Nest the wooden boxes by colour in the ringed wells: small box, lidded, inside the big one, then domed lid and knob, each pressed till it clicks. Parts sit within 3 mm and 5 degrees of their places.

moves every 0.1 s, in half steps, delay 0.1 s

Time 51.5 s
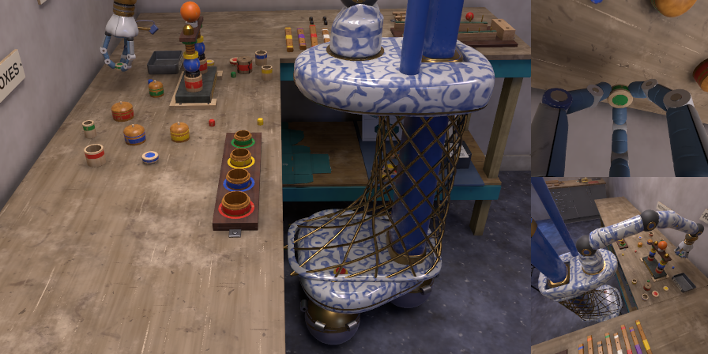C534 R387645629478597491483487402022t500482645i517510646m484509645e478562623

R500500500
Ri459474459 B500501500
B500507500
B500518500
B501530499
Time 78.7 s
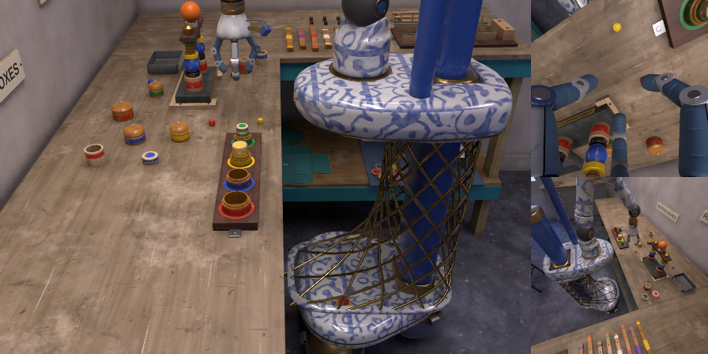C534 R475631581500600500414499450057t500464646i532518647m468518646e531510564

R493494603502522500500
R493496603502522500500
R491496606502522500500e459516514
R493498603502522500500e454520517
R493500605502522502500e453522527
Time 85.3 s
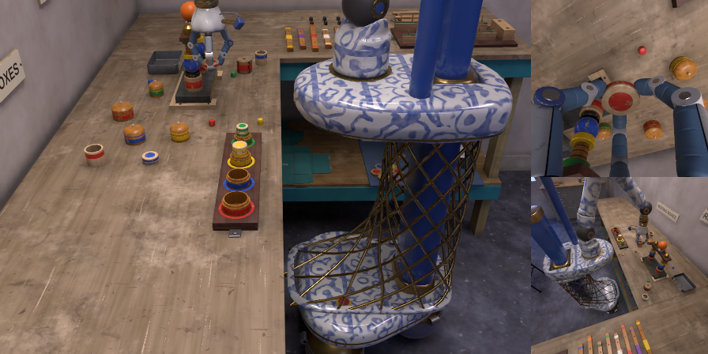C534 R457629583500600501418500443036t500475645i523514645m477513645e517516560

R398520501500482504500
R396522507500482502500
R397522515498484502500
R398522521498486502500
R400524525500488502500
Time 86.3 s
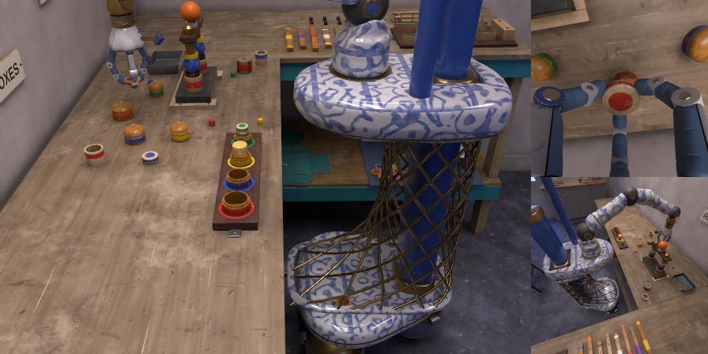C534 R404641589500600500437500423036t500475645i523514645m477514645e479554568

R491512507
hold
R498500502
hold
R500500502
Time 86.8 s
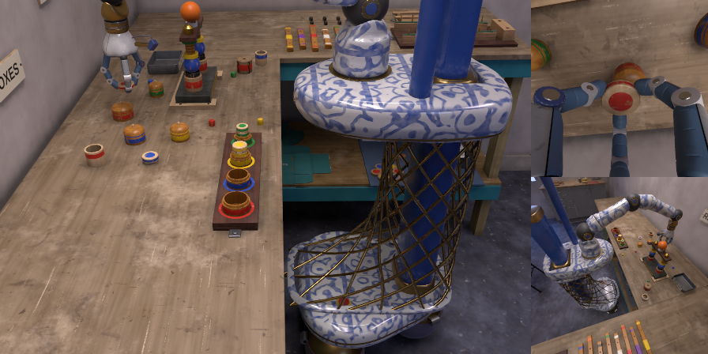C534 R400645590499600501437499422036t500475645i523514645m477514645e477559570

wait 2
B500502500
Rm543476463 B500509500
B500518500
B500528500
B500536500
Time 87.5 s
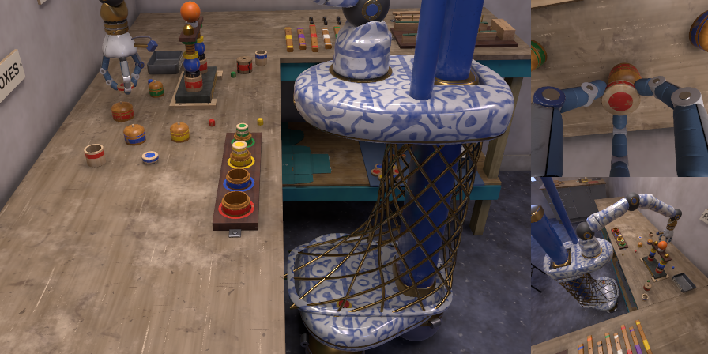C534 R400645585498600500437499422036t500475645i523514645m477514645e477559563

B500542500
B500546500
B501549499
B501550499
B500550500
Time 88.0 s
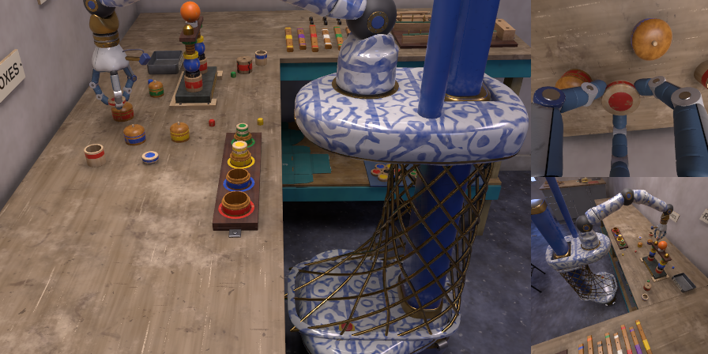C534 R399645563498600501437499422036t500475645i523514645m477514645e476559543

B500547500
B500542500
B500536500
B500529500
B500520500
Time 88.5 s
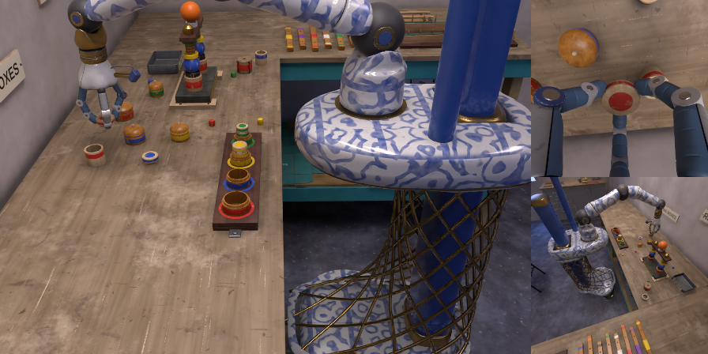C534 R398645538498600501437500422036t500475645i523514645m477514645e475559518

B500510500
hold
hold
hold
hold
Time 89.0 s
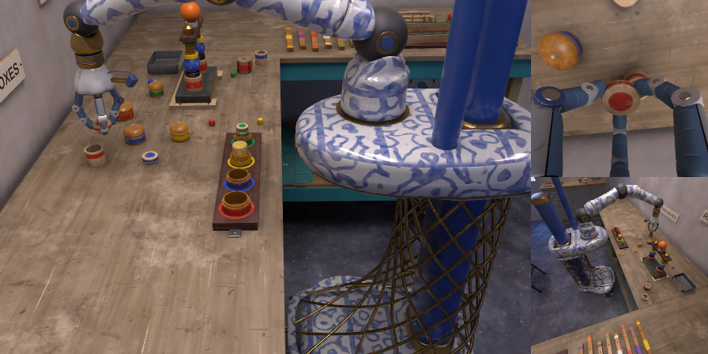C534 R398645533498600501437499422036t500475645i523514645m477514645e475559513

R493504493500496500500
R484510484500492500500
R473520473500488500500
R466524467500486500500
R471522475500488500500
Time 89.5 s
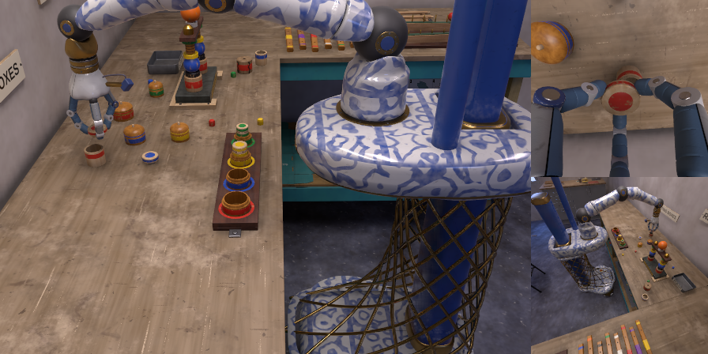C534 R394648528499600501443500418036t500475645i523514645m477514645e472568513

R482518486500492500500t500533481i457477465
R493508495
R498502498m544477462
R500498498498500502500
R500500500
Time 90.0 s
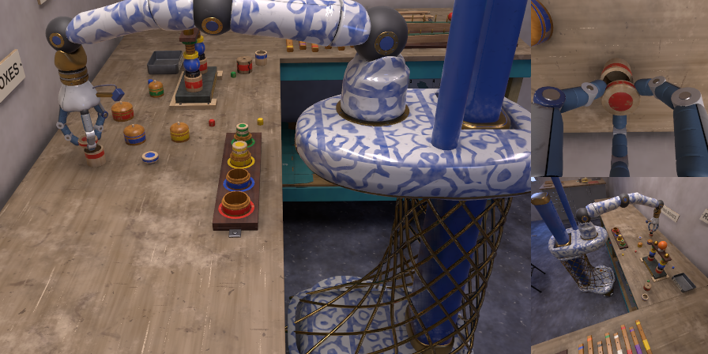C534 R390651525499600501447500415036t500476645i523514645m477514645e471574514

hold
R502500502
R507500505
R511502509
R509508507
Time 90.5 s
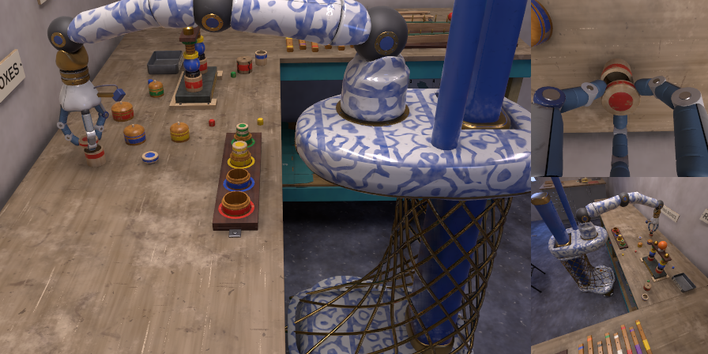C534 R391651526498600500447499415036t500476645i523514645m477514645e471572514

R502514502
R500516500
R500514500
R500514500
R500514500
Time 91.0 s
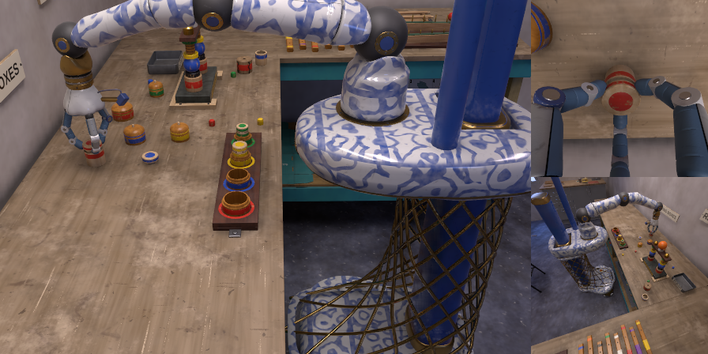C534 R392655527498600500447499415036t500476645i523514645m477514645e471572514

R500516500
R500522500
R500524500
R500526500t500534479i457475465m541475465
hold
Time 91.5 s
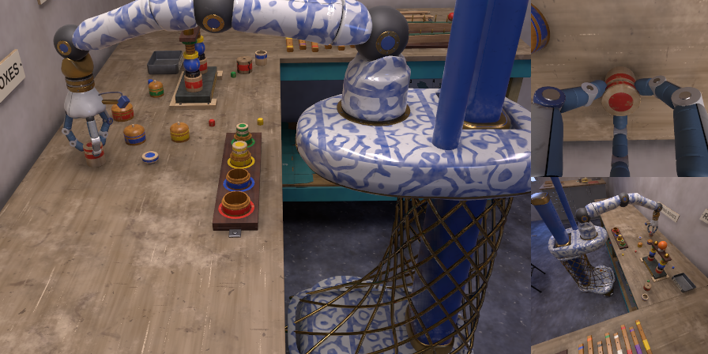C534 R392656527498600500447499415036t500476644i523513645m477514645e471573514

R500524500
R500514500
R500502500
R500492500
R500484500
R500486500
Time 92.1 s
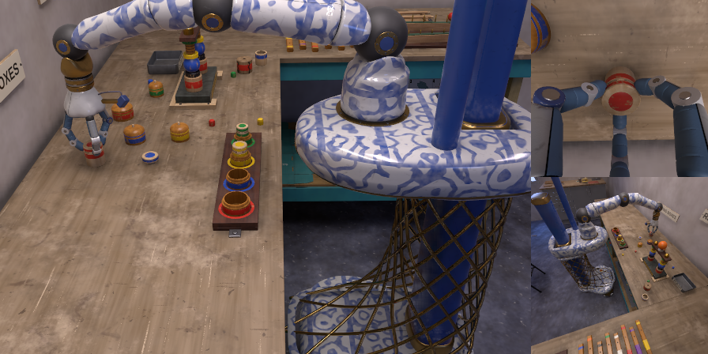C534 R392655527498600500447499415036t500476644i523513645m477514645e471572514

hold
R500498500
hold
hold
hold
R506486497
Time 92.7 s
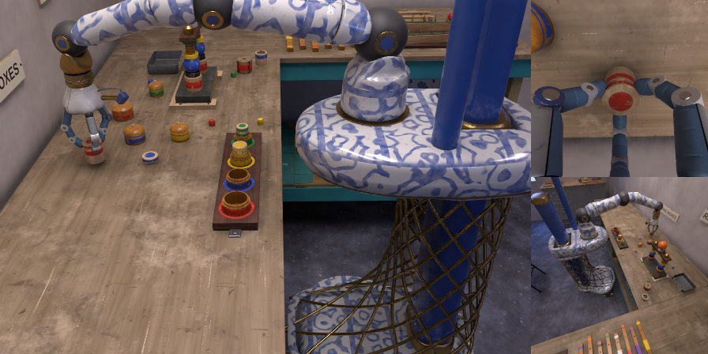C534 R392653527498600500447499415036t500476644i523513645m477514645e471571514

R513472491
R536460476
R560456463
R577458451e552400442
R585466447
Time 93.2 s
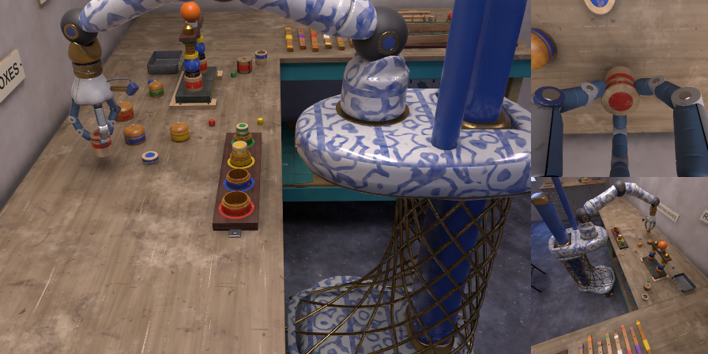C534 R404643519497600500447498415036t500476644i523513645m477514645e480551504

R587474444
R589480446
R589482444
R589486444
R589488444
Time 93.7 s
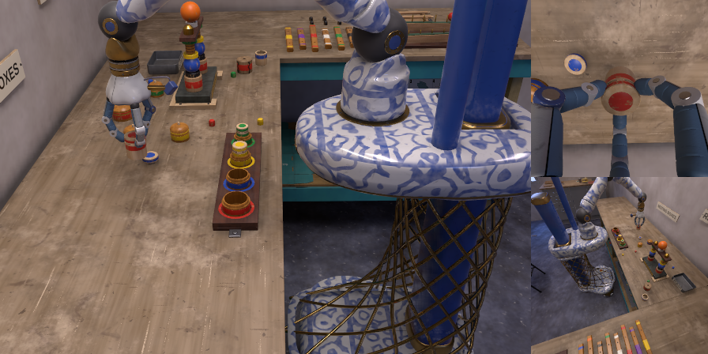C534 R425638505497600500447498415036t500476644i523513645m477514645e494534496

R587490444
R587494444
R587496444e560468477
R589498444
R589500444502500498500
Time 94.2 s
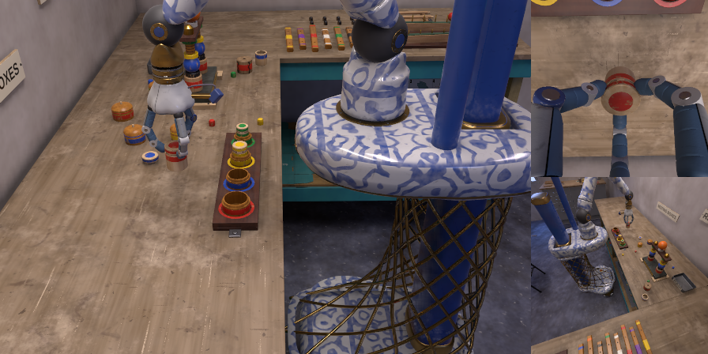C534 R450636489497600500447498415036t500476644i523513645m477514645e512521490

R589502444
R587506444
R579512449
R566518459
R545520471
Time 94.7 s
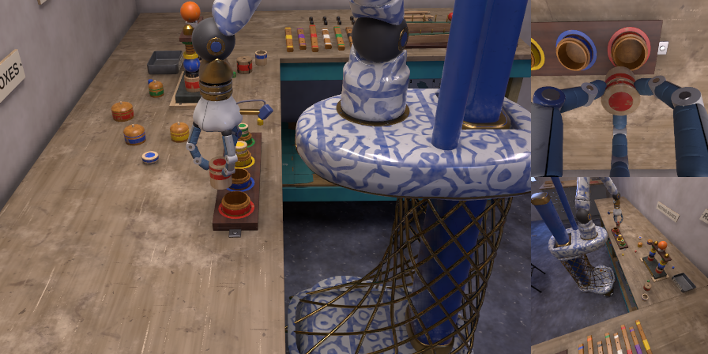C534 R473639474497600501447499415036t500476644i523513645m477514645e526515487

R523516485
R508510495
hold
hold
hold
R502506500498500498500
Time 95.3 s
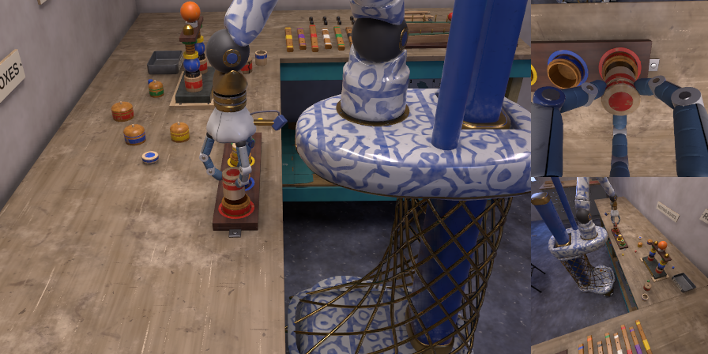C534 R478642471498600501447499415036t500476644i523513645m477514645e528516485

R502512502
R500516502
R500520502
R500524500
R500526500
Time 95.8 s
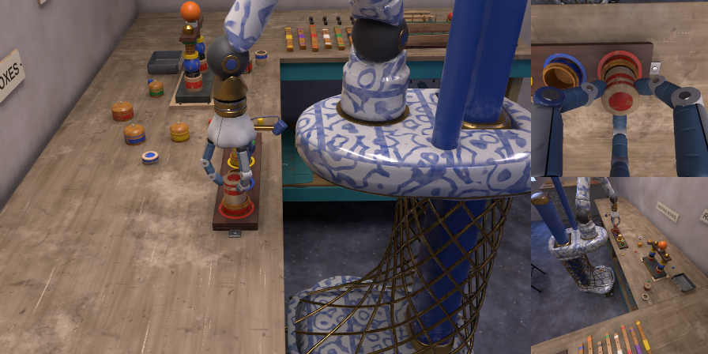C534 R478645471499600500447499415036t500476644i523513645m477514645e525517484

R500526500
R500520500
R500514502
R500508500
hold
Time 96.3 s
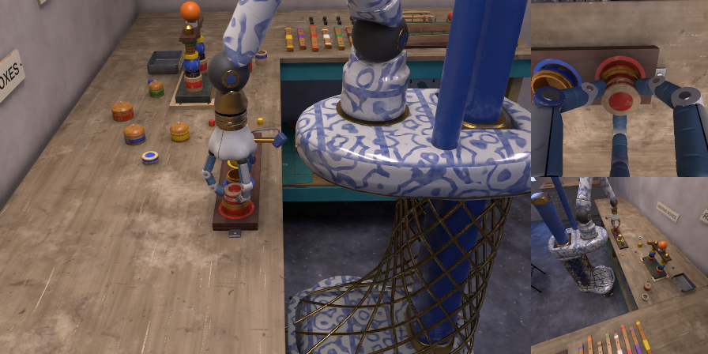C534 R478652471499600500447499415036t500476644i523513645m477514645e521520482

R500502500
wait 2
Rt500518492i475486487m524486487
Rt500499500i499500500m501500500
Ri501500500m499500500
Rt500499500i501500500m499500500
Rt500499500i501500500m499500500
Rt500498500i501501500m499501500
Rt500493500i505503500m495503500
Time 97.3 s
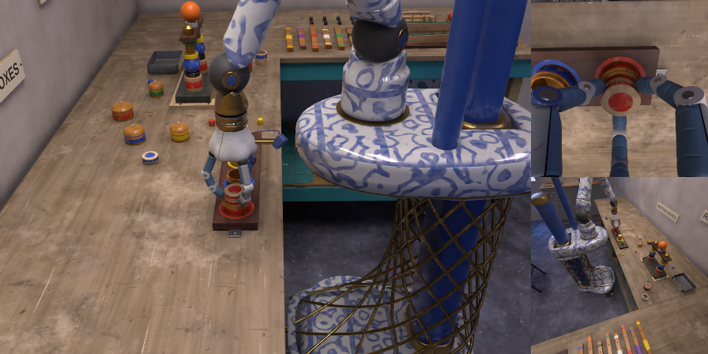C534 R478652471499600499447499415042t500472645i526514646m474515646e521520482

Rt500492501i506504500m494504500
Ri504503501m496502501
Rm498501501
R500492500t500498501i502501501m498501501e510498495
R500478500t500498501
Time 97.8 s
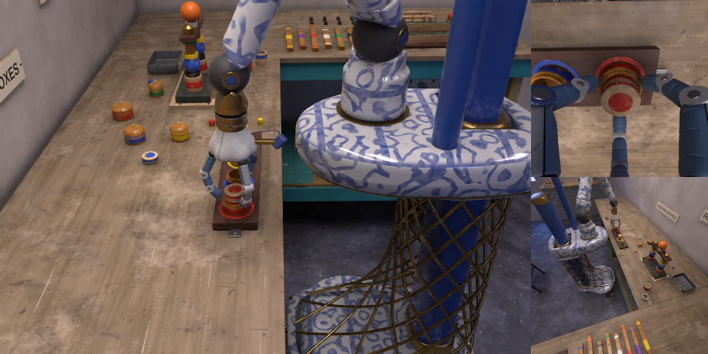C534 R478652471499600500447499415056t500464646i531518647m469518647e522520481

R498464502
R493452509
R476454523t500501500i498499500m501499500
R454466543t500509498i488493497m511493497
R438482561t500502500i498499500m502499500
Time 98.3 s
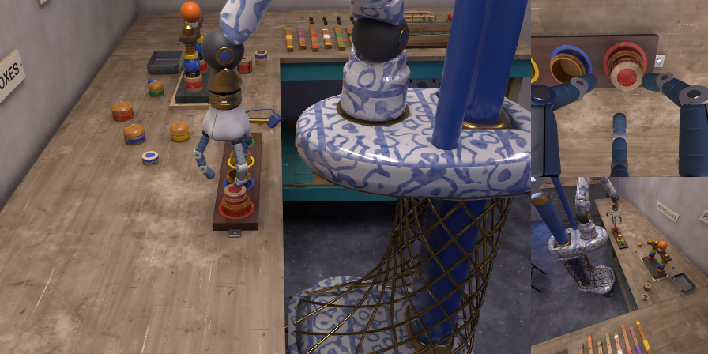C534 R474641475499600499447499415057t500463647i532518647m468518647e526516486

R431496568t500508498i490495497m510494497
R429506570t500498501i504502501m497502501
R429512570i503502501
R429516570
R431520570e441534512
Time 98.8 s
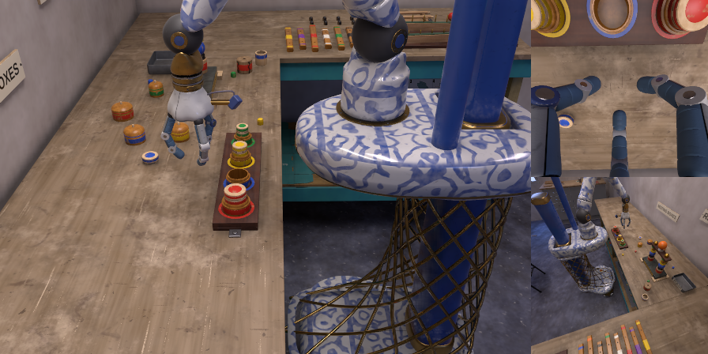C534 R453642496499600499447499415050t500466647i528516647m472516646e510521493

R429522570500500500500
R431524570
R431526570
R433530568
R436532563502500502500
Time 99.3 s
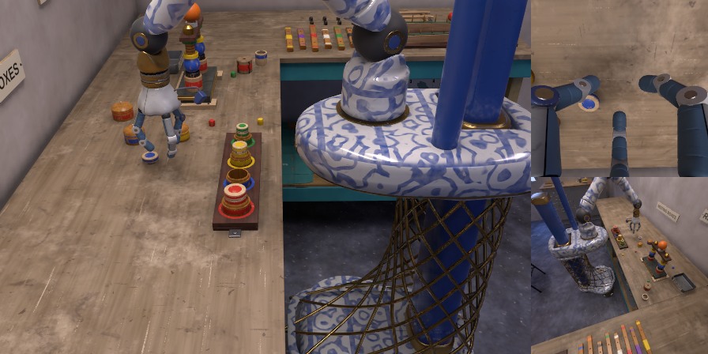C534 R434650516500600499447500415051t500466647i529517647m471517646e493533500

R444532556
R456528543
R473522525
R487514511
R496504504
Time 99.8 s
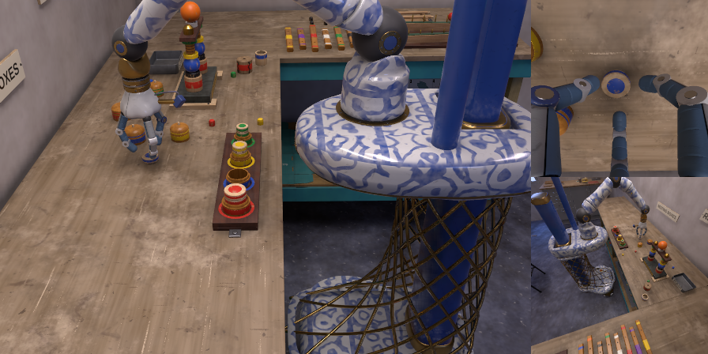C534 R424657526500600500447500415051t500466647i529517647m471517646e484543505

hold
hold
R500500500
R500506502
R502516504
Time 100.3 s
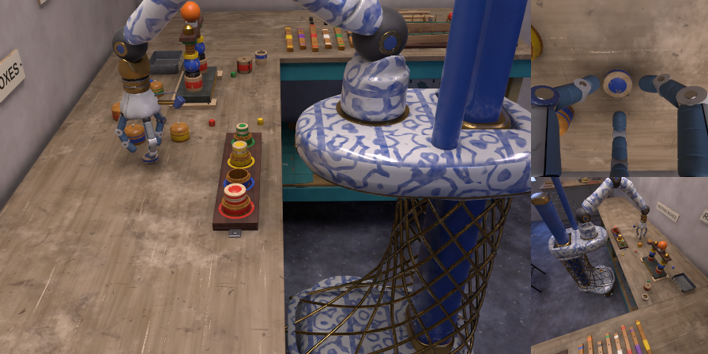C534 R424657526500600500447500415051t500466647i529517647m471517646e484543506

R502524502
R502526500
R500522500
R500514500
R502508500
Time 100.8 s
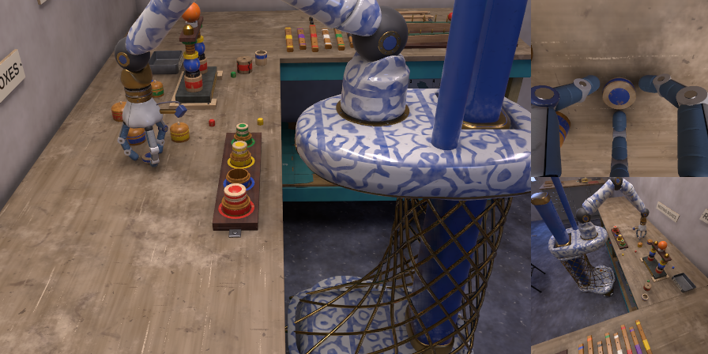C534 R424663526500600500447500415051t500466647i529517647m471517646e482546506

hold
hold
Rt500503500i497498500m502499500
Rt500509500i493496500m507496500
Rt500512500i490494500m510494500
Rt500504499i495497498m505497499
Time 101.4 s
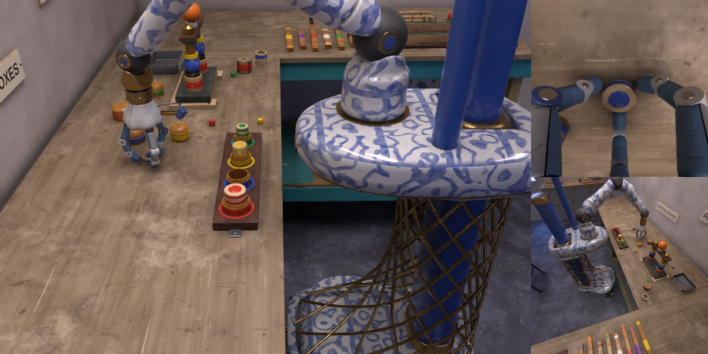C534 R424664526500600500447500415039t500474647i524514647m476514646e482546506

Rt500517493i478487489m521488490
Rt500529483i464479474m535480475
R500498502t500538475i457475462m543476462
R506490503t500537476m542476463e506494495
R517480508e512482497
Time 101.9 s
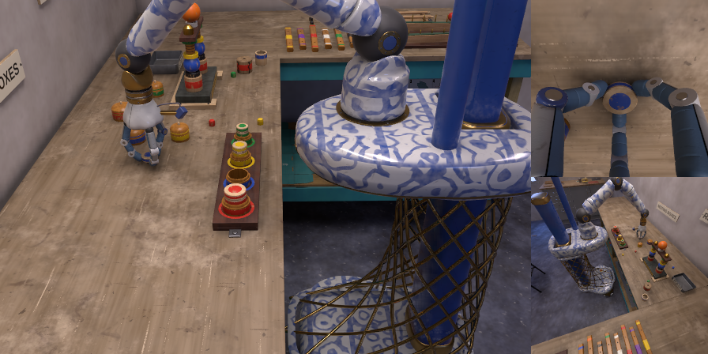C534 R424663527500600500447500415031t500477645i521513645m479512645e482546506

R540470520t500535477m541476464e523462506
R562464532
R575462538
R579464542
R583468543
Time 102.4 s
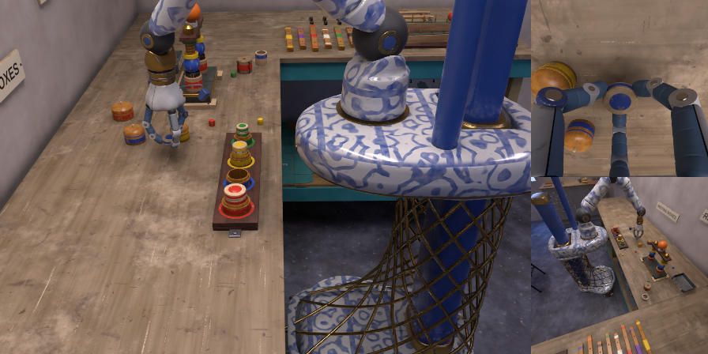C534 R439654534499600500447500415031t500477645i520513645m479512645e490535509

R585470541
R585472543
R587474545
R585478543e546466519
R583480543e544472517
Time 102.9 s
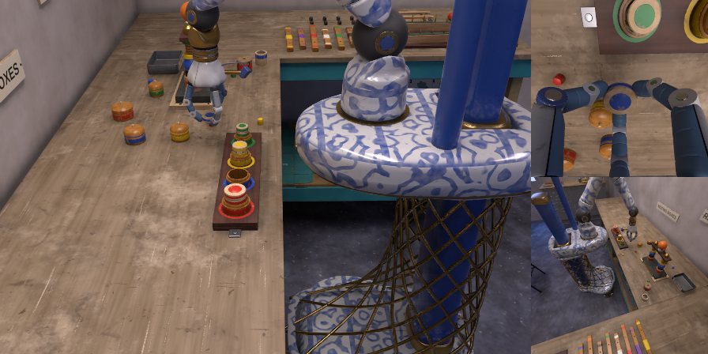C534 R463647546499600500447500415031t500477645i520513645m479512645e504521517

R577488540t500535478i459473463
R566496535
R545504523
R524510514
R511508505
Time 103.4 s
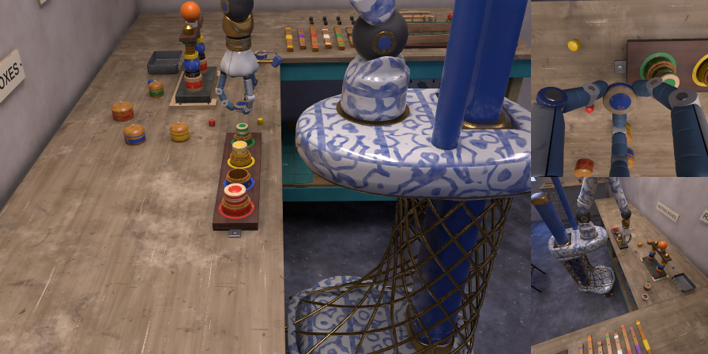C534 R480645555499600500447500415031t500477645i521513645m480512645e514515522

hold
hold
hold
B500498500
B500493500
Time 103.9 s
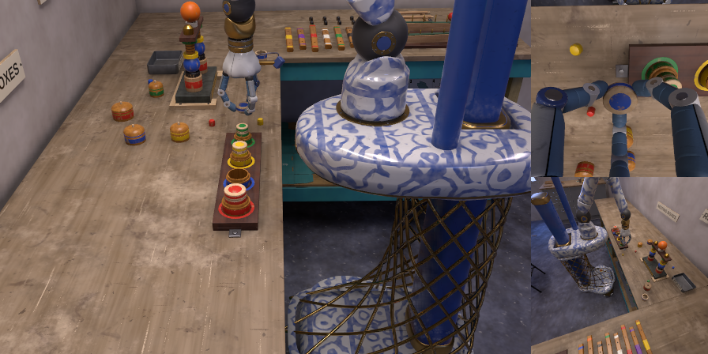C534 R481646555500600500447500415031t500477645i521513645m480512645e513515523

B500486500
B500478500
B500471500
B500466499
B500460499
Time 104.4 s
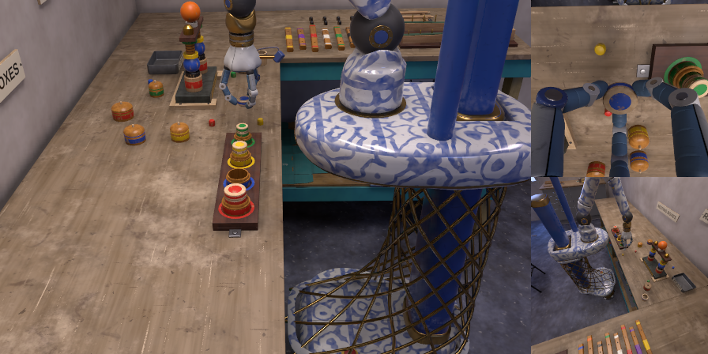C534 R481646568500600500447500415031t500477645i521513645m480512645e514515536

B500454500
Ri459473462m542477463 B500450500
B500448499
B500446499
B500444500
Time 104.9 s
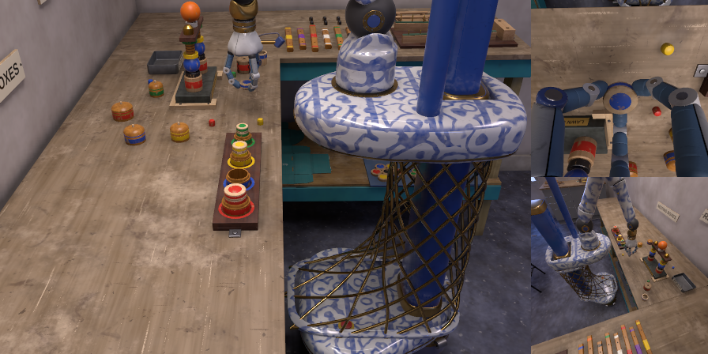C534 R482646593500600500447500415031t500477645i521512645m480512645e514515558

B500445500
B500445500
B499447499
B499450499
B500454500
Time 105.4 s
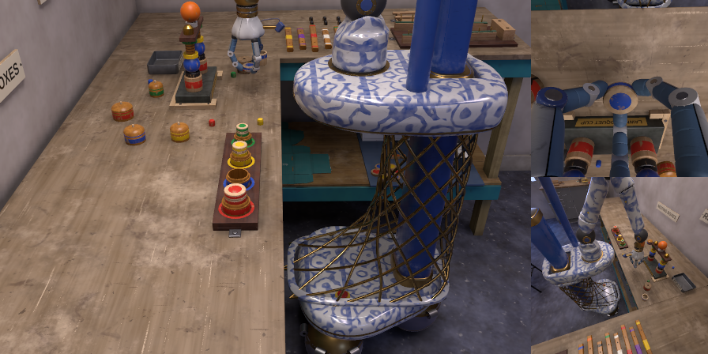C534 R483646624500600500447500415031t500477645i521512645m480512645e516515589

B500458500
B500464499
B500470500
B500477500
B500483500
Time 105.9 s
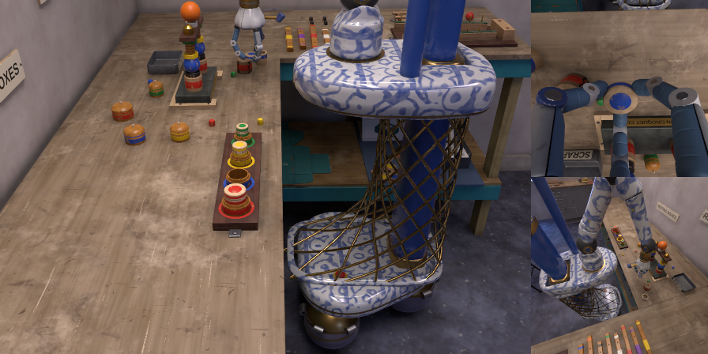C534 R484646646500600500447500415031t500477645i521512645m480512645e516515613

Rm540476464 B500491500
hold
hold
R503500510
R507502527
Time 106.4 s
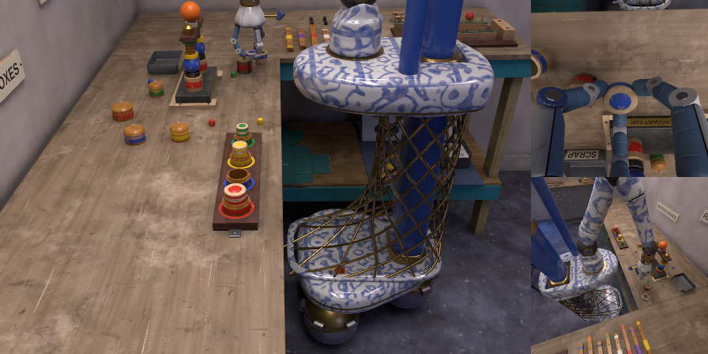C534 R484646648500600500447500415031t500477645i521512645m480512645e517515615

R510502551
R514504571
R518508585
R520508588
R519510578
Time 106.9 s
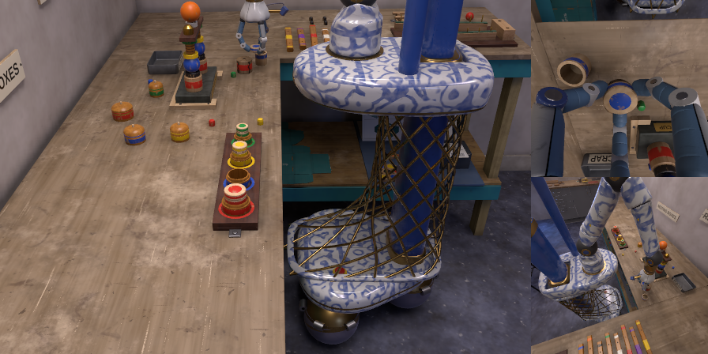C534 R489648668500600500447500415031t500477645i521512645m480512645e514519628

R515512565
R509514545
R505514524
R501506510
hold
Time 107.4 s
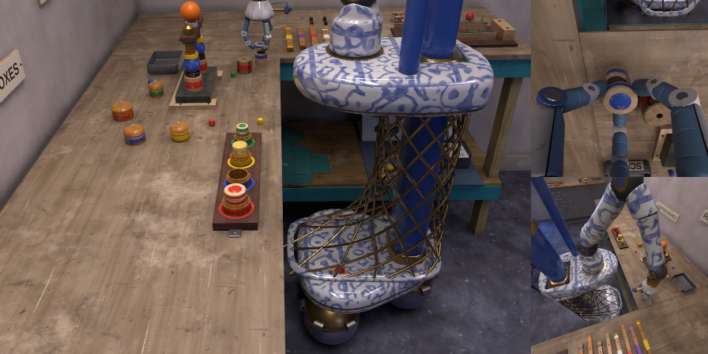C534 R491651679500600500447500415031t500477645i521512645m480512645e512522635

hold
hold
R500510502
R502520504
R500518504e489512507
R500514502e490508503
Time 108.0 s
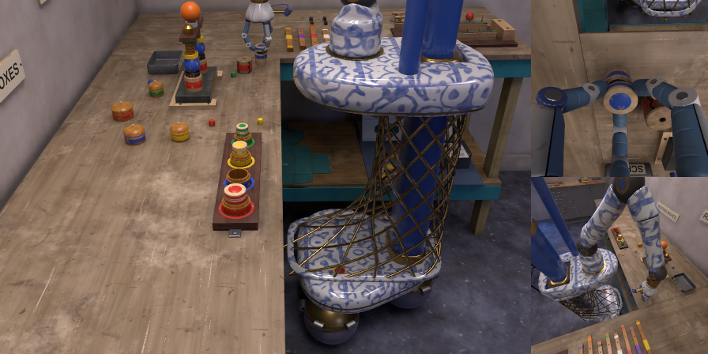C534 R491653679500600500447500415031t500477645i521512645m480512645e511523637

R500514500e492508505
R500514500e493506507
R500516500
R500522500
R500522498t500535477i457476463
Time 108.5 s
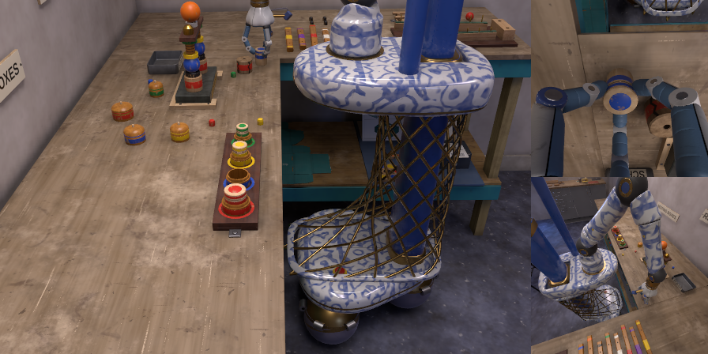C534 R491656680500600500447500415031t500477645i521512645m480512644e509525638

R500524498500500500500
hold
R500522498
R500512498
R500500498
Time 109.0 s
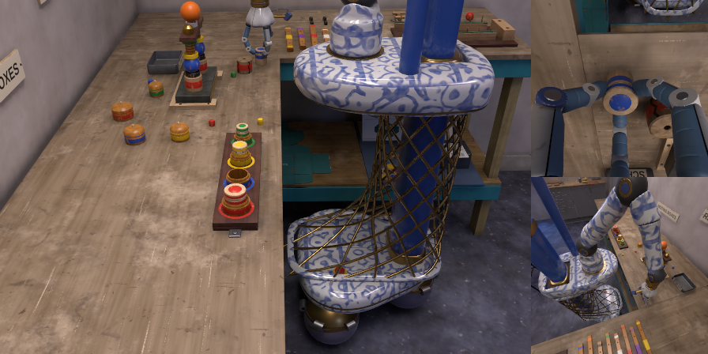C534 R491656680500600501447500415031t500477645i521512645m480512644e509525638

R500492498
R500484500
R502486500
hold
R500498500
